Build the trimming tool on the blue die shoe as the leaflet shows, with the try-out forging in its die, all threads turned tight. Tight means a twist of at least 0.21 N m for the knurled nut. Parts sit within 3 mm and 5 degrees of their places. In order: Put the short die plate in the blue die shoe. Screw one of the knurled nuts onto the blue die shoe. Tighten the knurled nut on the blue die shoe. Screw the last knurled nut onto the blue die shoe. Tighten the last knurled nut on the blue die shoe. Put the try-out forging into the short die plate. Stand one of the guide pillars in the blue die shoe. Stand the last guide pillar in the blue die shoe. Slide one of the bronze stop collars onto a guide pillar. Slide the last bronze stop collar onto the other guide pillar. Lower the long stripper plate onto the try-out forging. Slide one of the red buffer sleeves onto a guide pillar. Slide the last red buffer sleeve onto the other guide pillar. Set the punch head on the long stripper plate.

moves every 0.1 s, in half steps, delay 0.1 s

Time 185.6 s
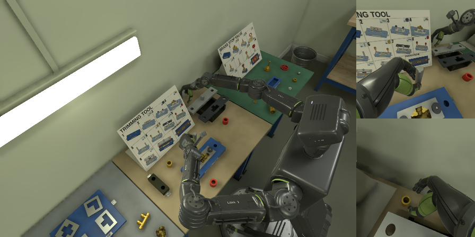C552 R495766496473592472427499568046t515516624i524577625m506577625r490540566l479539560e595715460 L508754407542579544574499433012t514469624i524441625m506442625r490457556l478458551e504685298

L613498521
L616498508501500502500e492530536
L594504497e496522534
L563514495
L532514496
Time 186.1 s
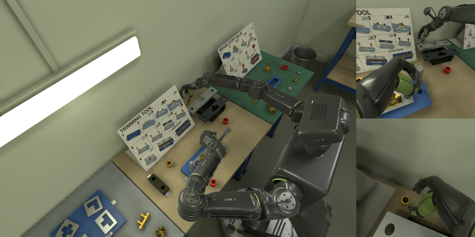C552 R495766496473592472427499568046t515516624i524577625m506577625r490540566l479539560e595715460 L536756410540580544574499433012t514469624i524441625m506442625r490457556l478458551e501696307

hold
hold
L501498497
hold
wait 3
Lt506476491i497514494
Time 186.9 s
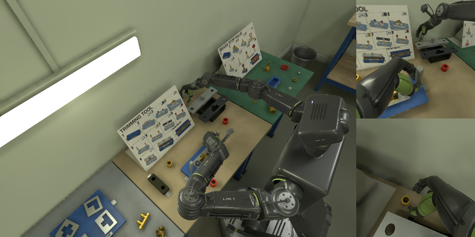C552 R495766496473592472427499568046t515516624i524577625m506577625r490540566l479539560e595715460 L537757410541580544574499433012t514469624i524441625m506442625r490457556l478458551e501697308

L503498496
hold
L501496497
hold
L501496497
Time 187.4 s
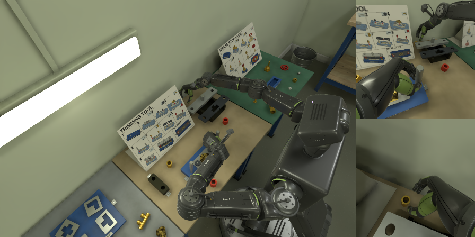C552 R495766496473592472427499568046t515516624i524577625m506577625r490540566l479539560e595715460 L537757410541580544574499433012t515469624i524441625m506442625r490457556l478458551e501697308

L501498497
L499502498
L496506497502500499500
L496502497
hold
hold
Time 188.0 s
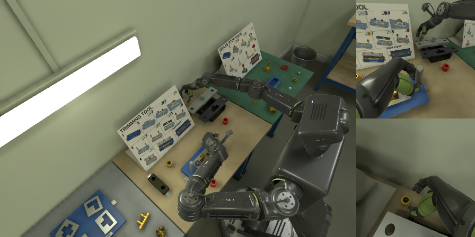C552 R495766496473592472427499568046t515516624i524577625m506577625r490540566l479539560e595715460 L536758410541580544574499433012t515469624i524441625m506442625r490457556l478458551e501699307

hold
Lt504476491m500511495
hold
hold
L502498499
L502500499
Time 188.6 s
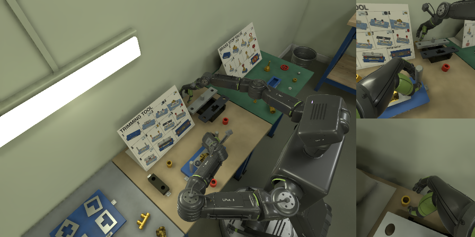C552 R495766496473592472427499568046t515516624i524577625m506577625r490540566l479539560e595715460 L536758410541580544574499433012t515469624i524441625m507442626r490457556l478458551e501699307

L502502499501500502500
L502504499
L502506499
L502506499
L503508496
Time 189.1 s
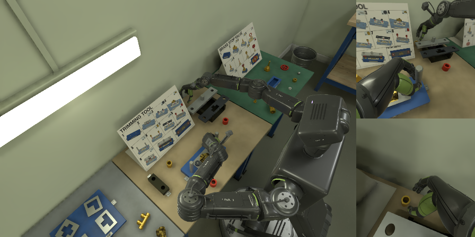C552 R495766496473592472427499568046t515516624i524577625m506577625r490540566l479539560e595715460 L536760410541580544574500433012t515469624i524441625m507442626r490457556l478458551e501700307

L503512496
L502496499
hold
hold
L504496498
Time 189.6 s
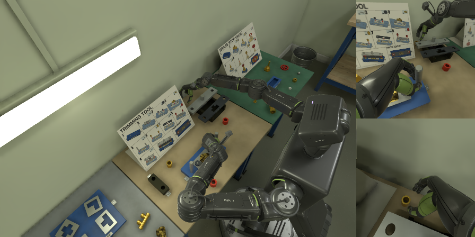C552 R495766496473592472427499568046t515516624i524577625m506577625r490540566l479539560e595715460 L536760410541580544574500433012t516469624i524441625m507442626r490457556l478458551e501701307

hold
hold
L503488496498500505500
L504482495498500508500
L503486496498500505500
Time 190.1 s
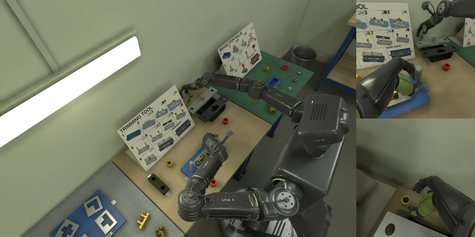C552 R495766496473592472427499568046t515516624i524577625m506577625r490540566l479539560e595715460 L536759410539581544574501433012t515469624i524441625m507442626r490457556l478458551e501700307

hold
L502496499
hold
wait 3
Lt503476491
L504494498
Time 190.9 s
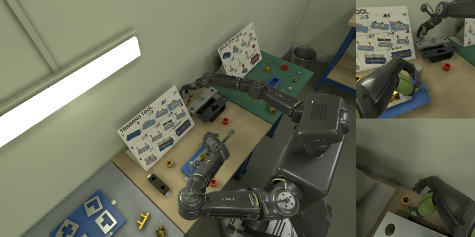C552 R495766496473592472427499568046t515516624i524577625m506577625r490540566l479539560e595715460 L536758410537582543574502433012t515469624i524441625m507442626r490457556l478458551e501698308

hold
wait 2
L502498499
L500500500498500501500
L499502498
L499504498
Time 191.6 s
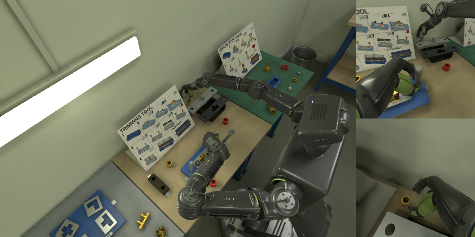C552 R495766496473592472427499568046t515516624i524577625m506577625r490540566l479539560e595715460 L536758410537582543574502433012t515469624i524441625m507442626r490457556l478458551e501698309

L501508497
L502508499
L502508499
L502508499
L501508497
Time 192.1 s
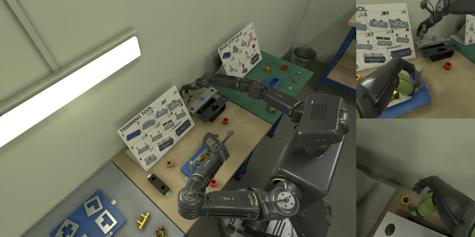C552 R495766496473592472427499568046t515516624i524577625m506577625r490540566l479539560e595715460 L536761410537583543574501433012t515469624i524441625m507442626r490457556l478458551e501701309

L501508497
L501508497
L502508499
L502508499
L502506499e500500504
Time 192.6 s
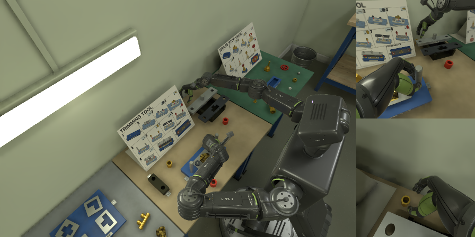C552 R495766496473592472427499568046t515516624i524577625m506577625r490540566l479539560e595715460 L536764410537583542574501433012t515469624i524441625m507442626r490457556l478458551e500703309

L501504497
L501502497
L502502499
L502498499
hold
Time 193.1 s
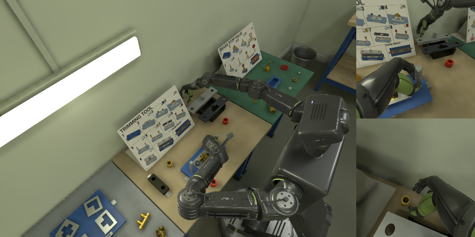C552 R495766496473592472427499568046t515516624i524577625m506577625r490540566l479539560e595715460 L536766410537582543574502433012t515469624i524441625m507442626r490457556l478458551e500704310

hold
R493518488 L502500499t503482494i498510496m499509495
R484540479502498499500 Lt501494499i499504499m499503499
R483548477 Lt500501500i500499500m500499500
R488538482 Lt500503500i500497500m500497500
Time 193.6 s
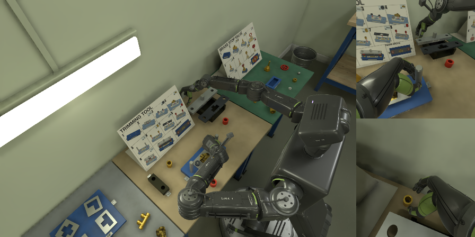C552 R493770494474592472426500567046t515516624i524577625m506577625r490540566l479539560e592718457 L536766410537583543574502433013t515469624i524440625m507442625r490457556l478458551e500704310

R496522488 Lt500505500i500495500m501494500
R502506495 Lt500510500i500488500m500486500r500501502l500502503
Lt500508500i500491500m499489500r500502506l500501503
Lt500503500r500501504l501502506
Lr500501503l501501503
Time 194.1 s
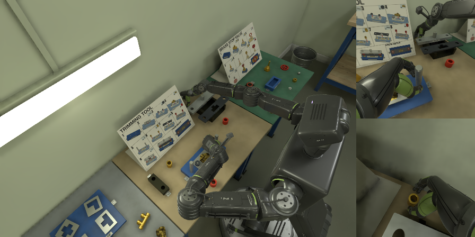C552 R491776492474593472426499567046t515516624i524577625m506577625r490540566l479539560e587721452 L536766410537583543574501433034t515478624i524430626m507430626r490458558l478459553e500704310

Lr500500502l500500502
R504496495 Ll500500502
R506496494 Lr500500502
Lr500500502
Lr500500502l500500501
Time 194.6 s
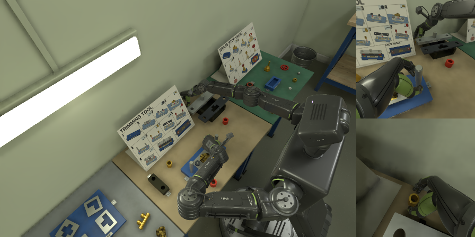C552 R491776492474593472426499567046t515516624i524577625m506577625r490540566l479539560e588721453 L536766410537582543574501433035t515478624i524429625m506428625r490459563l478460557e500704310

Lr500500502l500500501
hold
Rt500505500i500496500m500495500 Lt500506500i500494500m500495500
Lr500501501l501501501
Ri500496500m500495500
Rt500504500i500496500m500495500 Lm500498500
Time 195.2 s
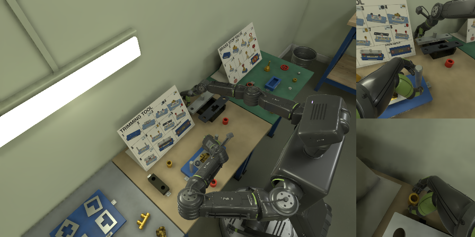C552 R491776492474593472426499567038t515520624i524574625m506573625r490540566l479539560e588721453 L536766410537582543574501433044t515483624i524423625m506424626r490460566l479461559e500704310

Rt500504500i500496500m500495500
Rt500499500i500496500m500495500
Rt500498500i500496500m500495500
Ri500496500m500495500
Ri500496500m500495500
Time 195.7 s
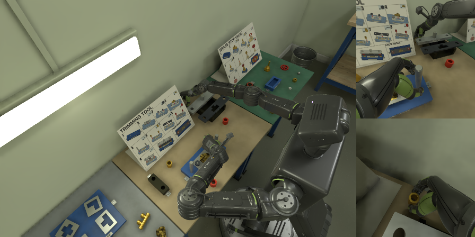C552 R491776492474593472426499567031t515520625i524568625m506566625r490540566l479539560e588721453 L536766410537583543574501433046t515484624i524423625m506423626r490460566l479461560e500704310

Ri500496500m500501500
R504496495i500496500
Ri500496500
Ri500498500
Rt501510499m500496499r500500499l500500499
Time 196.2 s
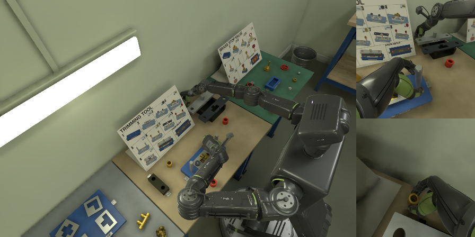C552 R491776492474593472426499567030t515519625i524563625m506566625r490540566l479539560e588721453 L536766410537583543574501433046t515484624i524423625m506423626r490460566l479461560e500704310

Rt501516497i499496498m500493498r500500497l500500497
Rt501511498i499497499m500495499
Ri499494498r500500497 Le501512497
Rt501510498i499493498m500495498r500500497l501501498 Le501536490
Rt501513497m499494497l501501498 Le502560478
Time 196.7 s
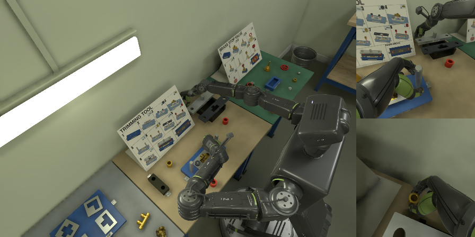C552 R491776492474593472426499567026t515523624i524563625m506564625r490540562l479539556e588721453 L536766410537583542574501433046t515484624i524423625m506423626r490460566l479461560e500708308

Ri498493498r500500497l501501498 Le507566483
Rt501514497i498492498m500493498r500500497l500500498 Le509566484
Rl500500498 Le512566484
Rr500501497l500500498 Le517568489
L502498499e519568490
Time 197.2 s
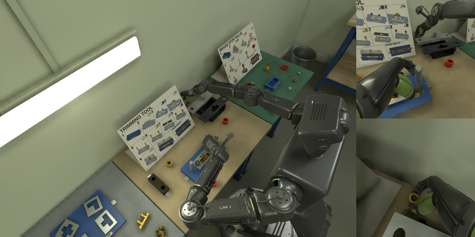C552 R491776492474593473426499567025t515523624i523563625m507563625r490540559l479540553e588721453 L536766410537583542574501432046t515484624i524423625m506423626r490460566l479461560e502722304

Rl500501498 Le523570492
Le527568495
Rr500501499 L502498499e530566497
Le535566502
Le539568504
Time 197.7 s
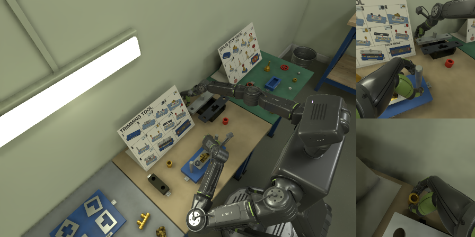C552 R491776492474593472426499567025t515523624i523563625m507563625r490542556l478541551e588721453 L536766410537583542574501432046t515484624i524423625m506423626r490460566l479461560e511744302

Rr499501499l500501500 Le543568509
L502498499e547566511
R505492497 L498492496e545556512
R505478497 L490472485e517520502
R504462498 L476456472
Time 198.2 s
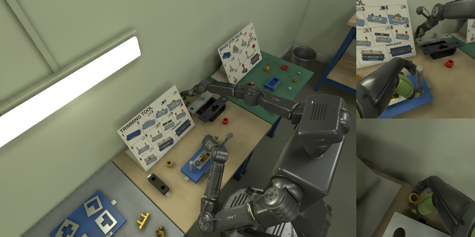C552 R491776492474593472426499567025t515523624i523563625m507563625r490543556l478542551e588721453 L536765409538583542574501432046t515484624i524423625m506423626r490460566l479461560e521758304

R503450496 L449462464502504499500
R507444492t501515496m499493497 L426478460503508496500
R519442481499498498500t501517496i499491497m499492497 L416496461503510496500
R533444469499496498500t501519495i499490497m499491496e552462547 L413504465502510499500
R548444458500494500500t501520495i499489496 L410508464502508499500
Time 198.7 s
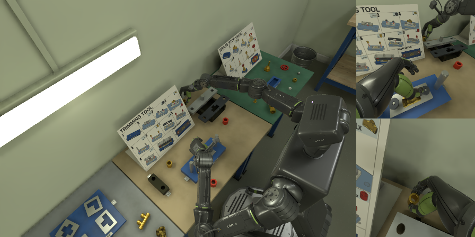C552 R493762489475593472425500567025t515523624i524563625m506563625r489543556l478542551e595714460 L518760400542581541569501428046t515484624i524423625m506423626r490460566l479461560e517751293

R561444444500494500500 L404510461503508496500
R570440435500492500500i498490497 L399512459503510496500
R571438430497492499500 L393512458503510496500
R572438427497492499500e570466524 L390512457503512496500
R572440423499490498500e564468518 L388512456502512499500
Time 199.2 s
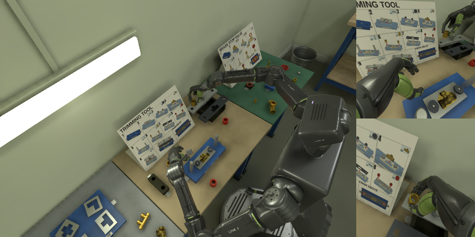C552 R512746471476593471421499561025t514523624i523563625m506563625r489543556l478542551e620702474 L487763388549578538562500421046t515484624i524423625m506423626r490460566l479461560e514744286

R566448417499490498500e554472512 L394514459502512499500
R560454409497490499500e540474506 L403516464504512498500
R555466400497490499500 L424522473502508499500
R547476393499490498500 L460526485500504500500
R540482388500490500500 L486522496
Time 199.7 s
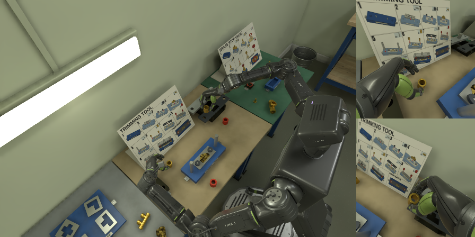C552 R528736446479593469416500555025t514523624i523563625m506563625r489543556l478542551e631696475 L465769380554576535554500416046t515484624i524423625m506423626r490460566l479461560e510741296

R535490384500490500500 L500512500
R532496387499490498500
R526500397499490498500e464488492
R523504415500490500500e466490491
R517512443e474498494
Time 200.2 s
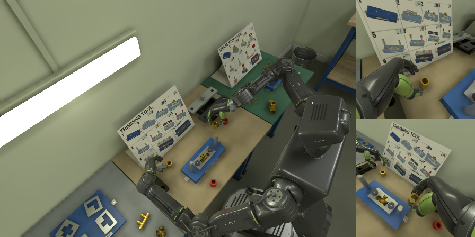C552 R535736419482593468412500548025t514523624i523563625m506563625r489543556l478542551e625694474 L465770380554577535554500416046t515484624i524423625m506423626r490460566l479461560e510741297

R512514467
R507508487497500499500
R504500498
hold
hold
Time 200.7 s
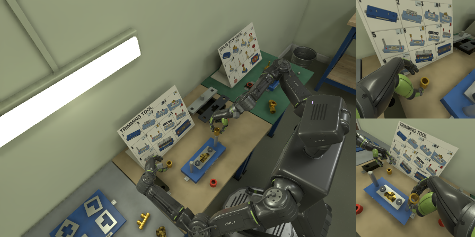C552 R536738413483593466412500547025t514523624i523563625m506563625r489543556l478542551e621694473 L465771380554577535554500416046t515484624i524423625m506423626r490460566l479461560e510741297

Rt503520495
hold
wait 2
R503498501
R502500504
hold
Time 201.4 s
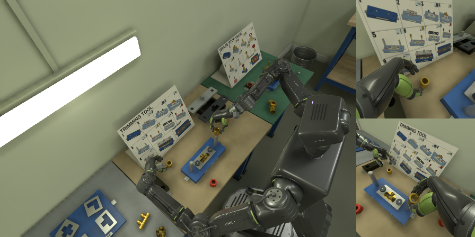C552 R536738413483593466411500547025t515523624i523563625m506563625r489543556l478542551e621694473 L465771380554577535554500416046t515484624i524423625m506423626r490460566l479461560e510741297

R502498504
hold
hold
hold
R504500498503500501500
R503504494
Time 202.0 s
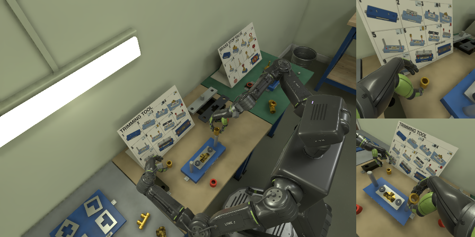C552 R536739414483593466411500547025t515523624i523563625m506563625r489543556l478542551e621694473 L465771380554577535554500416046t515484624i524423625m506423626r490460566l479461560e510741297

R504506491503500501500
R504506491502500504500
R503506494502500504500
R505508497
R504510500
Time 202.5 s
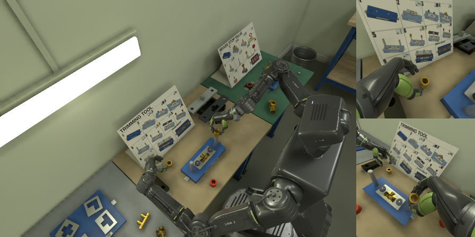C552 R536741412481593469412498547025t515523624i523563625m506563625r489543556l478542551e620695473 L465771380554577535554500416046t515484624i524423625m506423626r490460566l479461560e510741297

R503510501
R502508499
R502508499
R503506501
R503502501
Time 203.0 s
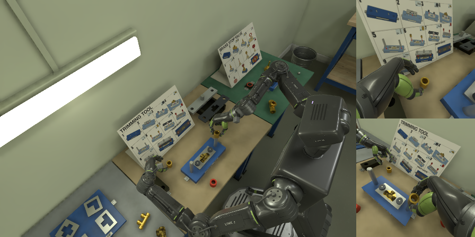C552 R536744412481593469412498547025t515523624i523563625m506563625r489543556l478542551e619697473 L465771380554577535554500416046t515484624i524423625m506423626r490460566l479461560e510741297

hold
hold
R503516501
R503536501
R502556499
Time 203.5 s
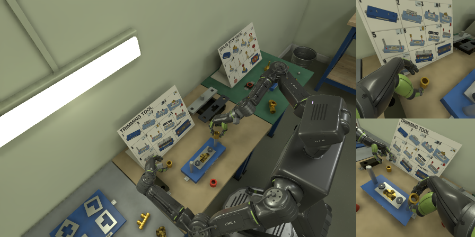C552 R536747412481593469412498547025t515523624i523563625m506563625r489543556l478542551e619698473 L465771380554577535554500416046t515484624i524423625m506423626r490460566l479461560e510741297

R502566499e494538501
R504566500e497536499
R504558500500500500500e496536497
R502544499e497528499
R502530499
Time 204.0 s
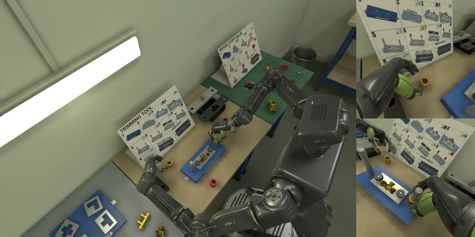C552 R536764412482593469412498547025t515523624i523563625m506563625r489543556l478542551e618708473 L465770380554577535554500416046t515484624i524423625m506423626r490460566l479461560e510742297

R503524501
R503522501
R502512499
hold
Rt501520495
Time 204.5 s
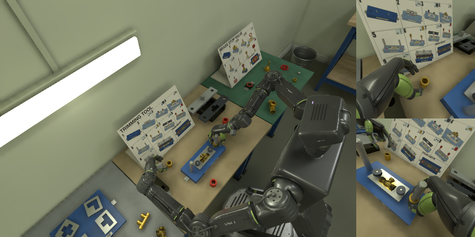C552 R536769412481593469412498547025t515523624i523563625m506563624r489543556l478542551e618713473 L465770380554577535554500416046t515484624i524423625m506423626r490460566l479461560e510741297

hold
R502498499
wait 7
Rt500519495m500492497 L504502500t500501500i500499500m500499500
Rt500509499i500495499m500496499 L515520508497500499500
Rt500499500i500501500m500501500 L527538517
Rt501498500i500502500m500502500 L532542521499502498500
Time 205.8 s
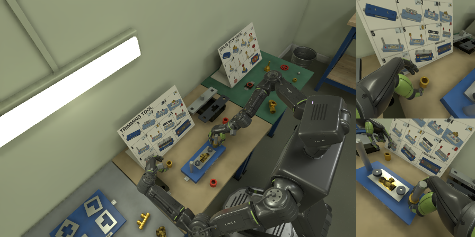C552 R536769412482593469412498547025t514523624i524563625m506563625r489543556l478542551e618713472 L466773380554577534554499416047t515484624i524422625m506422626r490460566l479461560e511742297

Rt501496500i499505500m500504500 L530538518
Rt501492500i500513500m500512500r500499502l500499502 L519520510
Rr500499504l500499503
Rt500498500i500508500r501497505l501498505
Rt500502500i500502500r500499506l501499503
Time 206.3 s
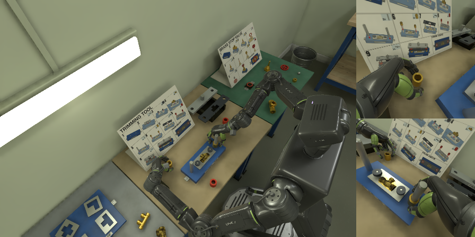C552 R536770412482593469412498547044t515515625i523574626m506574625r490542558l478541553e618713472 L471781384555577533553499415048t515485624i524422625m506422626r490460566l479461560e513747297

Rt500503500r500500504l501498504 Lt500495500i500505500m500506500
R503498501r500501503
Rr500500502l501499503 Lt500495500i500505500m500506500
Rr500500502l500500502 Lt500496500i500505500m500506500
Lt500497500i500505500m500506500
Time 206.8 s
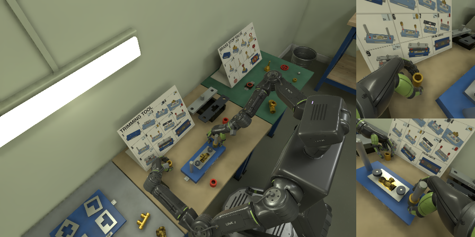C552 R536770412482593469412498547044t515517624i523576625m506576625r490541565l479539559e618713472 L471780384555577533554499416037t515480624i524427625m506428626r490460566l479461560e513747297

Rr500500501 Lt500497500i500505500m500506500
Lt500496500i500505500m500501499
Lt500496500i500505500
Lt500501500i500505500
Lt500496499i499502499m500503499
